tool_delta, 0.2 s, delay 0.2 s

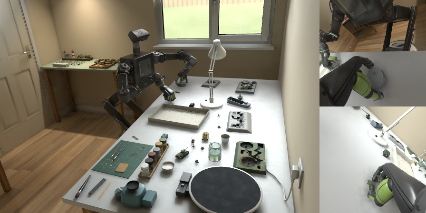R 23 813 1894, -1 100 0, 87 1 -50, 4, tips 18 33 107, 19 58 108, 6 45 65, -10 42 57, -22 41 53. L 149 788 2257, 1 100 0, 92 0 39, 85, tips 15 3 124, 24 -96 125, 6 -97 125, -10 -40 66, -21 -39 59. Base. Camera 1567, -3 41 91, 100 7 0

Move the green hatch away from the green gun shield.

R492500506500500500496t499503499i500496498m500500500r500499500l500500500 L500500500t500500500i500500500m500500500r500500500l500500500 B500500500
